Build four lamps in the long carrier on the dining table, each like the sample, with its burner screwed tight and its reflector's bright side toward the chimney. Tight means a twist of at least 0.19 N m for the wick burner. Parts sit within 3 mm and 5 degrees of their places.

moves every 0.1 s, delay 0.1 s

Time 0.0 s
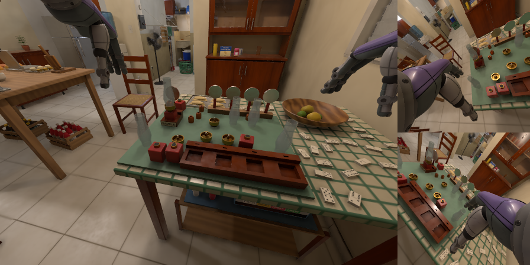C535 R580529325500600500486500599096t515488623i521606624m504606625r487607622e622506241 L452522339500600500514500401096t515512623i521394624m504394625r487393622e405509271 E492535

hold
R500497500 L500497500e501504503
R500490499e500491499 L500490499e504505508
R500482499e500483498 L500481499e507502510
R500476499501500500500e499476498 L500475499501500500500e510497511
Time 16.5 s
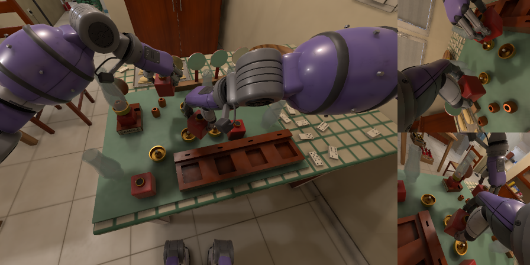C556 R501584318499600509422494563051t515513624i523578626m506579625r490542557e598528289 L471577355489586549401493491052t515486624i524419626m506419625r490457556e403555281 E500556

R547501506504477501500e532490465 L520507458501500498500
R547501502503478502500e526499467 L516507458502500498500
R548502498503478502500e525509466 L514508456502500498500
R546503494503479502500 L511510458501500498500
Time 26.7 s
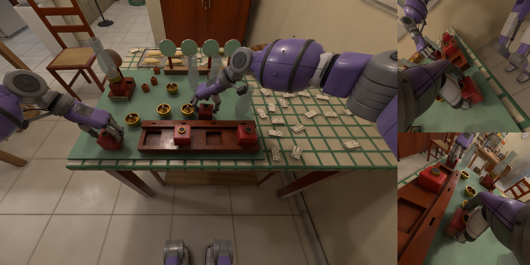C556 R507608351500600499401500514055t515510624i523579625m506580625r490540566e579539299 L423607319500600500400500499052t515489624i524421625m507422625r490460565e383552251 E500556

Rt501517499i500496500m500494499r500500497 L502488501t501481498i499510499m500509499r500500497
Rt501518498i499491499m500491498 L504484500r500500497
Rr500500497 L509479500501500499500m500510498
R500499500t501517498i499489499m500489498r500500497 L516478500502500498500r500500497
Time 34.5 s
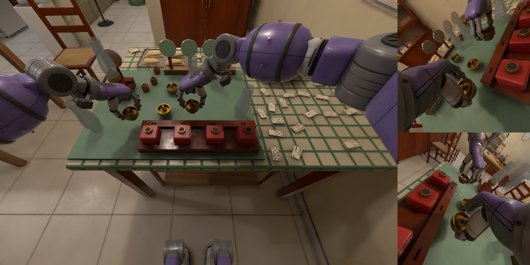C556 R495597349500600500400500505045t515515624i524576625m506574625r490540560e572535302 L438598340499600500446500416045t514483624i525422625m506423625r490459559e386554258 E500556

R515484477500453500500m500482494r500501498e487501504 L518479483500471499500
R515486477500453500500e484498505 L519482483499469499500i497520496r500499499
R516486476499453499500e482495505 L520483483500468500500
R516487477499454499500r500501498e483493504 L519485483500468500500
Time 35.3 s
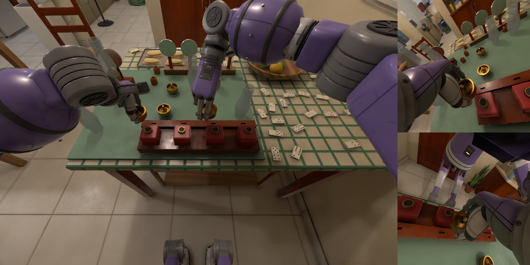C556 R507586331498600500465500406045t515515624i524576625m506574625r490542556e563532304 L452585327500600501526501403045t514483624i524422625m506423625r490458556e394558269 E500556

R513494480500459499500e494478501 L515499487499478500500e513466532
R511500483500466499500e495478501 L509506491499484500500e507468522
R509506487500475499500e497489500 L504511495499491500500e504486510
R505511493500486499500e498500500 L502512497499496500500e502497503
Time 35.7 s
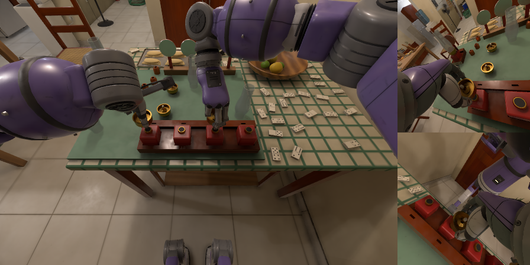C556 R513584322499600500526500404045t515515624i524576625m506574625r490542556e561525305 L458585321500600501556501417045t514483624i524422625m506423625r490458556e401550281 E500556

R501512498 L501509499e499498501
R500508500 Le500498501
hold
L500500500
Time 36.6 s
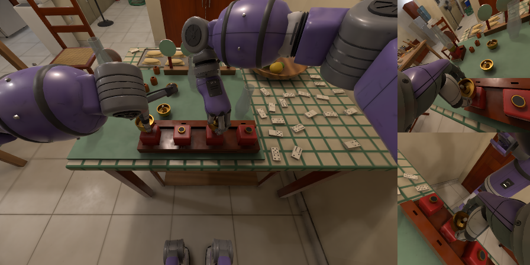C556 R514589321500600500534500406045t515515624i524576625m506574625r490542556e561526305 L459589320501600501558501419045t514483624i524422625m506423625r490458556e401549281 E500556

R500507499 L500506499e497495499
R500505500 L500504500e499498500
R500503500500502500500 L500503501500502500500
R500501501500514500500 L500501501501514500500
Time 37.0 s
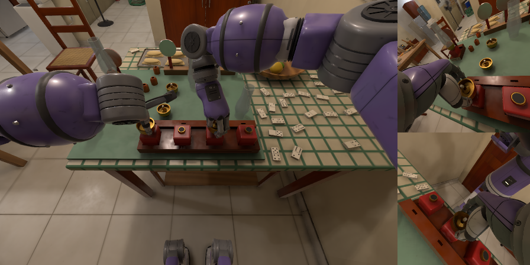C556 R514591320501600501533501406045t515515624i524576625m506574625r490542556e560527305 L459592320502600502558501418045t514483624i524422625m506423625r490458556e399548280 E500556

R500500501500528499500 L500501501500528500500
R500500501500542499500e523502496 L500502501500542500500
R499500502500552500500 L500502501500552499500
R500500502500555500500e541499488 L499502501500555499500
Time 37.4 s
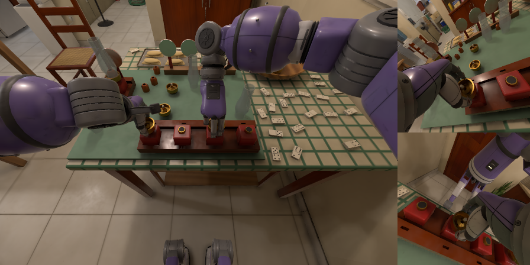C556 R514592321503600500488501401045t514515624i524576625m506574625r490542556e566529304 L459592320503600501516501401045t514483624i524422625m506423625r490458556e391544272 E500556

R500500502500554500500 L500502501500555500500
R500500502500550500500e543496481 L500502501500551500500
R500500501500547501500 L500502501500547499500
R501500501500545501500e534491481 L500502501500545499500
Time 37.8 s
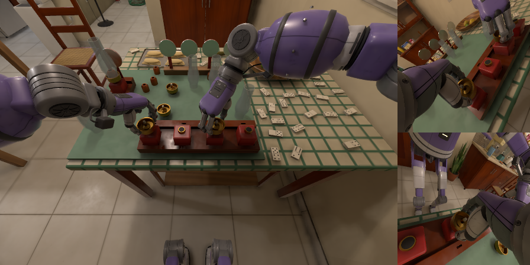C556 R513592321503600498423501436045t515515624i524576625m506574625r490542556e583529298 L458592321502600498444500417045t514483624i524422625m506423625r490458556e382538259 E500556

R501500501500544500500 L500502501500544499500
R501500501500544500500 L500502501500544499500
R501500501500541500500t504535490i498484497r500501500e518478485 L501501501500541499500
R500500501500535500500e508472490 L501501501499536500500
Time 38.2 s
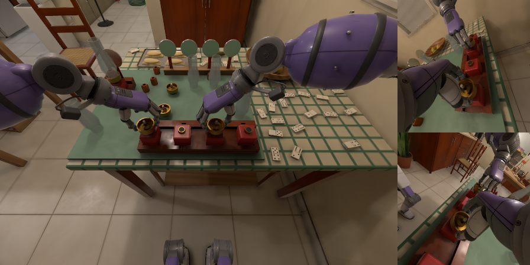C556 R514592321501600497400501494045t515515624i524576625m506574625r490542556e596524290 L458592321502600498406501466045t515483624i524422625m506423625r490458556e383538262 E500556

R500500501500530500500 L501501501499531500500
R500500501500529500500 L501501500500530500500
R500500500500529500500e498482497 L501501500500529500500
R500500499499529500500e503500497 L500501500500530500500
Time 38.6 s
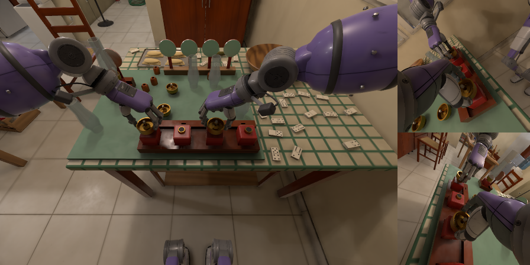C556 R514592322500600497407501537045t515515624i523576625m506574625r490543556e597513287 L459592321500600497400501510045t515483624i524422625m506424625r490458556e389540270 E500556

R500500500499529500500e509518497 L500501501499529500500
R500500501500529500500e509526499 L501501500499528500500
R501500501500535500500 L501501500500534501500
R501500501500544500500 L501502500500543501500e530496529
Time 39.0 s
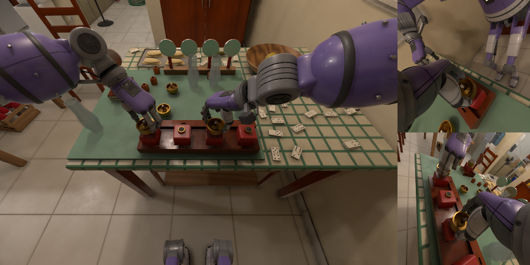C556 R514592321499600497430501572045t515515624i523576625m506574625r490543556e600517286 L459592321499600497413501550045t515483624i524422625m506423625r490458556e396541279 E500556

R501500501500551500500 L501502500500550500500
R500500501500556499500e465510527 L500501500500556500500e537491530
R500500501500554499500 L500501500500554501500e533483525
R500500500500547499500 L500501500500546501500e527475520
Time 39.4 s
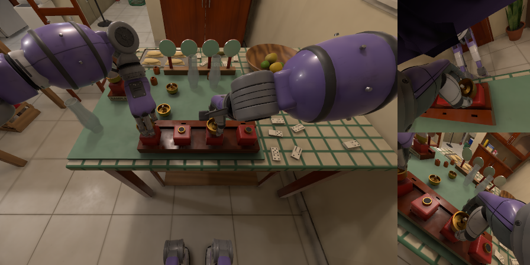C556 R514592321496600498495502600045t515515624i523576625m506574625r490543556e593523292 L459592321498600498469501595045t515483624i524422625m506423625r490458556e409540290 E500556

R500500500500534499500 L500501500500533501500e519476513
R500501500500517499500 L499501501500516501500
L499501501t502466490m501514496r500499499
L499501501500500500500
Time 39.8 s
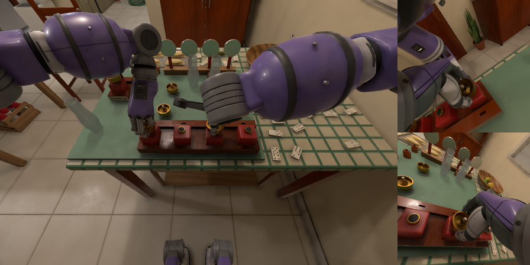C556 R514592321496600500535502594045t514515624i523576625m506574625r490543556e581525299 L459592321496600499508501600045t515483624i524422625m506423625r490458556e417531296 E500556

R500500501
Rt503522496i499490498m500489497 Lt502479496i498512498m500509498
R500501501500499500500t500504500i500498500m500498500 L500502500500498500500t501497500i499502500m499502500e500496500
R500501501500498500500t500499500i500501500m500501500 L500502500500497500500t501501500i500499500m499500500e501494501
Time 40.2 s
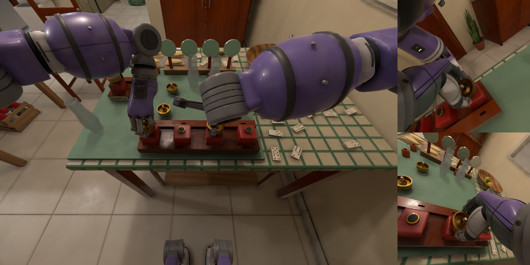C556 R514592321496600500535502594046t515514624i523576625m506574625r490543556e581525299 L459592321496600499508501600046t513483624i524421625m507422625r490457556e417531296 E500556

R500501500500497500500t500499500i500502500m500502500 L500501501500497500500t501501500i500499500m500499500e500494500
R500500500500493499500t500499500i500503500m500502500 L500501501500493500500t501502500i500498500m500499500e498495499
R499500501500484499500t501499500i500503500m500503500 L500500501501483499500t501502500i500498500m500498500
R499500501500471499500t501495500i500507500m500507500r500499503 L500500500501471498500t501509500i500493500m500493500r500502503
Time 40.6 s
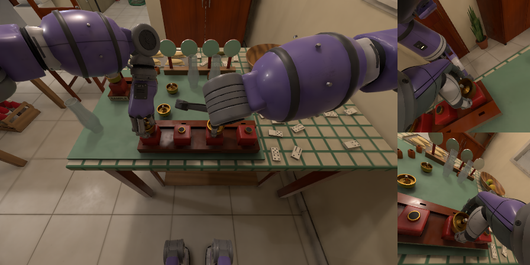C556 R514592321497600499529501596051t514511624i523578625m506576625r490543556e582525298 L459592321496600499502501600050t514485624i524419625m506420625r490457556e417529296 E500556

R500500500501457499500t501493499i500508500m500510500r500499505e534492480 L500500500501457498500i500492500m500490500r500501505
R500500500501447499500i500505500r500499505 L500500500502446498500i500494500m500493500r500501505
R500500500501443500500t500499500m500504500r500499506e534487474 L500499500501443499500t500502500i500499500m500499500r500501506
R500500500500446500500r500499505 L499499500501447499500i500502500r500501505
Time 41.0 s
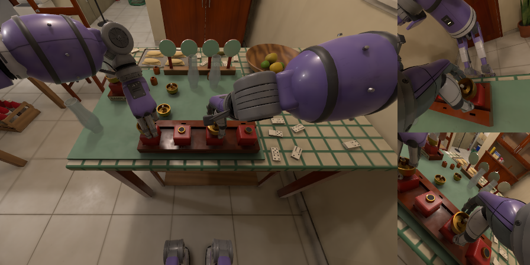C556 R514593321500600499464501593067t515505624i523586625m506586625r490542561e594523292 L459592321499600500439499579067t515493624i524411625m506411625r490458561e406530289 E500556

R500499500500457501500r500499504e510480488 L500500501500458499500r500501504e479501481
R499499501500465501500t500502500 L500500501500466499500
R499499501500471501500t500501500 L499500500501471499500
R500500500500472501500 L499500499501471499500r500500501
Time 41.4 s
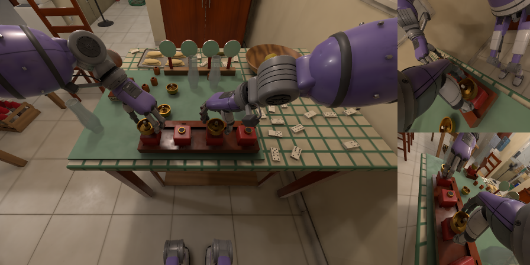C556 R514593322500600499418501557065t515507624i523586625m506587625r490541565e599515286 L460593321499600500405499532065t514494624i524413625m506413625r490459565e394531278 E500556

R500499501500472501500e500505501 L499500500500472499500
R500500501500472500500 L500500500500472499500e487495482
R500501500500471500500 L500500500500472500500
R499499499500470500500 L499499500500471500500
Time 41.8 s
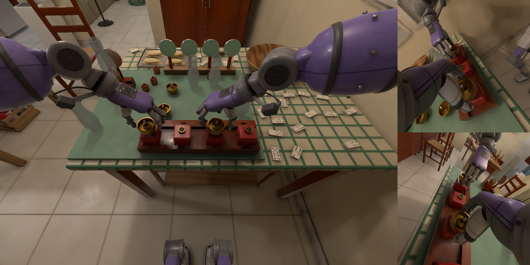C556 R514592322500600499402500521065t515507624i523586625m506587625r490541565e599516287 L459593321500600500400500492065t514494624i524413625m506413625r490459566e388530270 E500556

R499501498500466500500 L498501499500467500500
R499500499500463501500 L499500500500464500500
R500500500500461501500 L500500500500462500500e494491490
R500500500500462501500e477510516 L500500500500462500500
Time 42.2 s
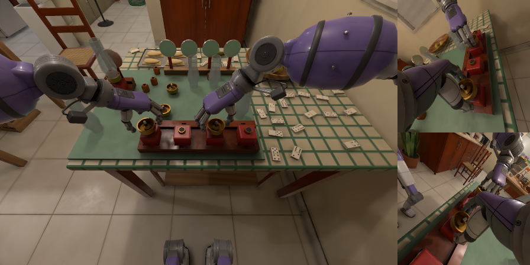C556 R514592321499600499404499472065t515507624i523586625m506587625r490541565e595525291 L459593321499600500416499446065t514494624i524413625m506413625r490459566e384528263 E500556

R500500500501462500500 L500499499500462500500
R499500500501461500500 L499499500500461500500
R499501499501456500500e463503518 L499500501500456500500
R500500499500451500500 L499500501501450500500
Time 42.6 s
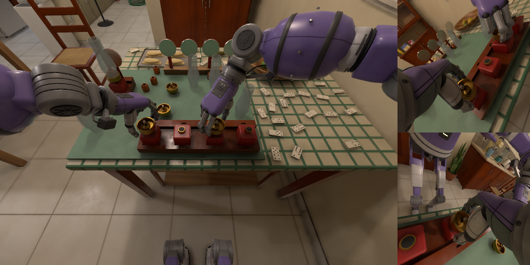C556 R514592321499600499434499425065t515507624i523586625m506587625r490541565e585529297 L459592321499600499456499410065t514494624i524413625m506413625r490459566e383527263 E500556

R501500500500446499500e456498515 L500500500501446500500
R501501500501444499500 L500501500501444500500e532506544
R500500500501449500500 L500499500501449500500
R500500500501460499500 L500499500500459501500
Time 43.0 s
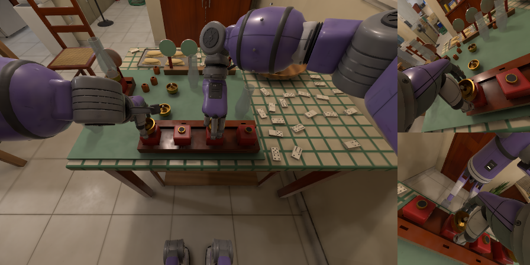C556 R514592321499600499505499400065t515507624i523586625m506587625r490541565e567529303 L458592321500600500531500405065t514494624i524413625m506413625r490459566e392529276 E500556

R501500500501476499500 L501500499499475501500
R501500500501490499500 L501501499
L500501500500498500500
hold
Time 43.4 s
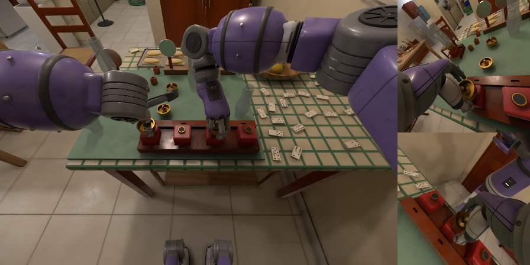C556 R514592321499600500534500406065t515507624i523586625m506587625r490541565e560529305 L458592321500600500558500418065t514494624i524413625m506413625r490459566e400531284 E500556

Rt500502500i500498500m500498500 L500500500t501498500i500501500m500502500
R500500500500501500500t500508500i500493500m500493500 L500500500500501500500t501493500i500507500m500507500
R500500500500502500500t500513500i500488500m500488500 L500500500500502500500t500488500i500512500m500512500
R500500500500503500500t500512500i500488500m500488500 L500500500500502500500t500488500i500512500m500512500
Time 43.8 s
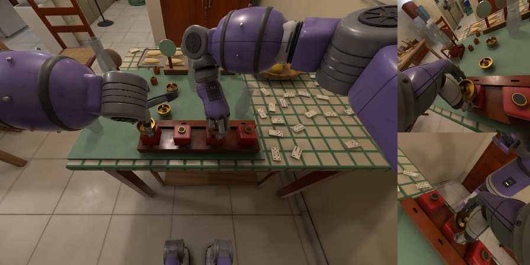C556 R514592321500600500534500406056t515511624i523582625m506582626r490541565e560529305 L459592321500600500557500418057t515490624i524417626m506417625r490459566e400532284 E500556

Rt500502500i500497500m500496500e500497500 L500500500500502500500t500499500i500501500m500501500
R500500500500502500500t501511498i500496499m500496498r500500499 L499500500500502500500t501490499i499501500m500501499r500500499
R499500501500503500500t502525495i499490498m500491496r500500497 L499500500500504500500t502476496i499508499m500508497r500500497
R499501501500513500500t503534491i498485497m500485495 L500500501500513500500t502466492i499515497m500514495e492495492
